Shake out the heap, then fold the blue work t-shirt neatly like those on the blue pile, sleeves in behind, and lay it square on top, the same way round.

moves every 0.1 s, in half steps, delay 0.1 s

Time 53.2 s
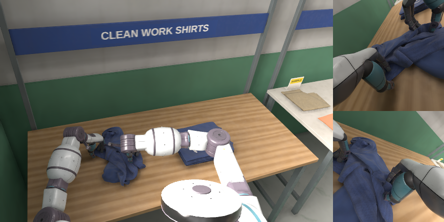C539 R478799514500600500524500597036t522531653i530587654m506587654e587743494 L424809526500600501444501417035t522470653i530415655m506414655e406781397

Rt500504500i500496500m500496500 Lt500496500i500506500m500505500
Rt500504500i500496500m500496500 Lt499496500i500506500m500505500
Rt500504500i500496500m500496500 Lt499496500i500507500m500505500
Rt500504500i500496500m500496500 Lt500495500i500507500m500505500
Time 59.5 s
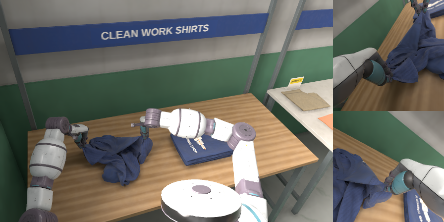C539 R493771530500600500481500598000t522552654i534567656m506563654e614730494 L408783515500600500459500409000t519453654i530440654m507436655e398769389

hold
hold
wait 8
R505494508500498500500 L496494500500498500500
R511486517500494500500 L490486501500496500500
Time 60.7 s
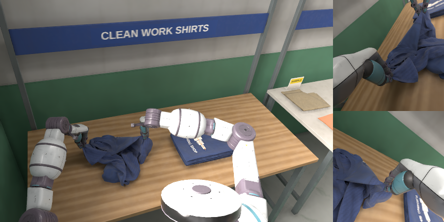C539 R493771530500600500481500598000t522552654i534567656m506563654e614730494 L408783515500600500459500409000t519453654i530440654m507436655e398769389

R520478528502490500500 L484476501502496500500
R525474536502488502500 L482470501504494500500
R527472542502488502500 L480466500504494500500
R525470542504488502500e532488493 L478466500502494500500
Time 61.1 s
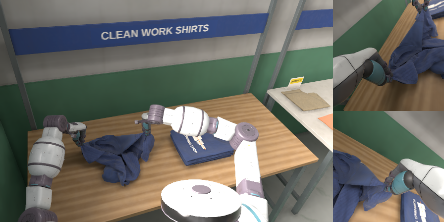C539 R497767535500600501475499597000t522552654i534567656m506563654e618730494 L405779516501600501462501408000t519453654i530440654m507436655e398767389

R525470540504488502500 L478466502502494500500
R525470540504488502500 L478466502504492500500
R527474540502486502500 L480470502504492500500
R527472542502486502500 L478468502504492500500
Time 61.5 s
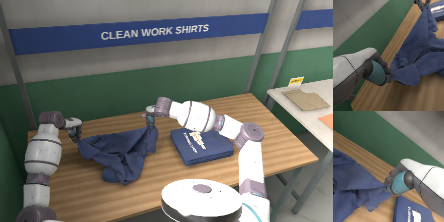C539 R502761543499600503467496594000t522552654i534567656m506563654e623728492 L401772516501600503466503406000t519453654i530440654m507436655e397763389

R527470542502488502500 L478466502502494500500
R525470540504488502500 L478466500502494500500
R525470540504488502500 L478468500504494500500
R525472538504488502500 L480470500504494500500
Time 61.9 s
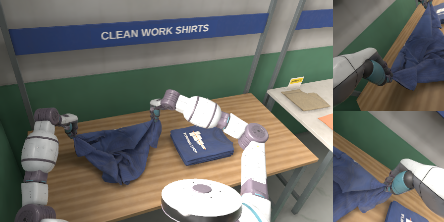C539 R507755552497600505458494591000t522552654i534567656m506563654e628728491 L396766516501600505471505405000t519453654i530440654m507436655e397761389

R523474536502488502500 L482472501502494498500
R518478531502490502500e512494497 L484474501502494498500
R516484523502494500500e508490497 L488482501502496500500
R511490515502496500500 L490488501
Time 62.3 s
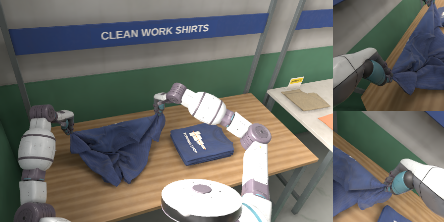C539 R512749559496600507451492587000t522552654i534567656m506563654e631727491 L392760517502600507475508403000t519453654i530440654m507436655e397758390

R505490508 L494490500
hold
R500500500 L502500500500498500500
hold
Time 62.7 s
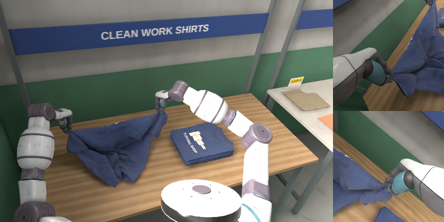C539 R513748561496600507449492586000t522552654i534567656m506563654e631726491 L391758517502600508476508403000t519453654i530440654m507436655e397758390

hold
hold
hold
hold
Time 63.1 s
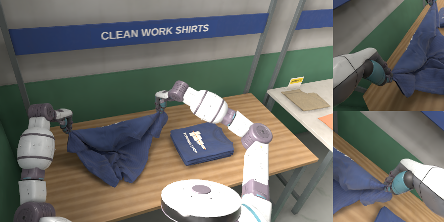C539 R513748561496600507449492586000t522552654i534567656m506563654e631726490 L391758517502600508476508403000t519453654i530440654m507436655e396758390

hold
hold
hold
hold
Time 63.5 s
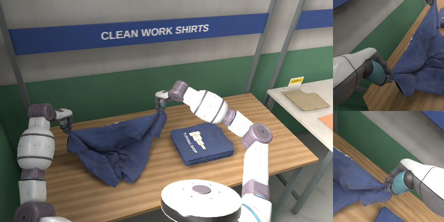C539 R513748561496600507449492586000t522552654i534567656m506563654e631726490 L391758517502600508476508403000t519453654i530440654m507436655e396758390

hold
hold
hold
hold
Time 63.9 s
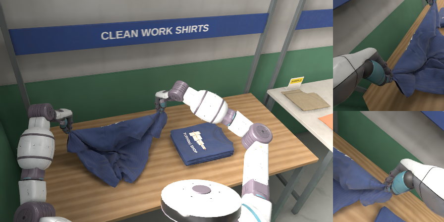C539 R513748561496600507449492586000t522552654i534567656m506563654e631726490 L391758517502600508476508403000t519453654i530440654m507436655e396758390

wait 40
R498504500 L498510500
R498508502 L498524500e497508490
R496514504500498500500 L498540502500498500500e495510488
R494518506 L496550502498498500500e497516488
R492522505 L496554504498496500500
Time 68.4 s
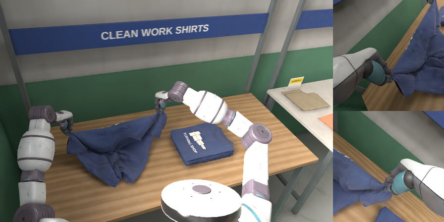C539 R513750561496600507449492585000t522552654i534567656m506563654e631727491 L391763517502600508477508403000t519453654i530440654m507436655e396759389

R494522506 L494554506
R494520506 L495552508
R494520506 L493550509498498500500
R494520504 L493550509498496502500
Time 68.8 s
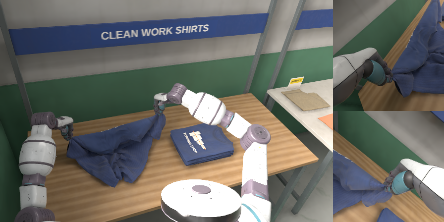C539 R512754563496600507448492585000t522552654i534567656m506563654e630729491 L390774518502600507479507403000t519453654i530440654m507436655e396764388

R494520504 L493548511498496502500
R494520504 L493548513498496500500
R493520507 L491546515498494500500
R494522506 L489544519498492500500
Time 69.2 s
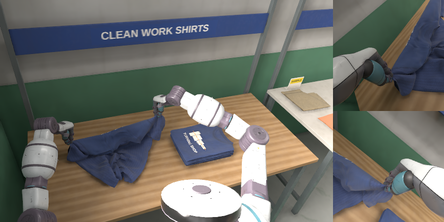C539 R510758564496600507448492585000t522552654i534567656m506563654e629731492 L388784520501600505481505402000t519453654i530440654m507436655e397768388

R494522504 L488546521496492500500
R494520504 L486544525496494502500
R492520505e498504500 L484542529498494502500
R492520505e498502500 L485540533498492502500
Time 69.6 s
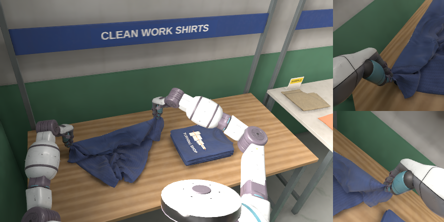C539 R509762565496600507448492585000t522552654i534567656m506563654e628734492 L386793524501600503486503401000t519453654i530440654m507436655e400770392

R494520504 L480540532498492500500
R494516506 L482534531498494500500
R496516504 L484528527498494502500
R496512502 L490520523
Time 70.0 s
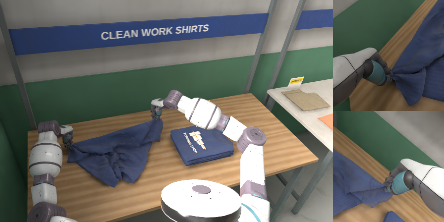C539 R508766566496600507448492585000t522552654i534567656m506563654e627735492 L382801531501600501491501400000t519453654i530440654m507436655e404771399

R500508502 L491514515
R500502502 L497506508500498500500
hold
hold
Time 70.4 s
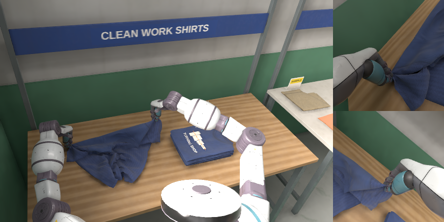C539 R507768567496600507448492585000t522552654i534567656m506563654e627736493 L380804534500600500493500400000t519453654i530440654m507436655e406771403

L500500500500500502500
Le496492496
hold
R500500500
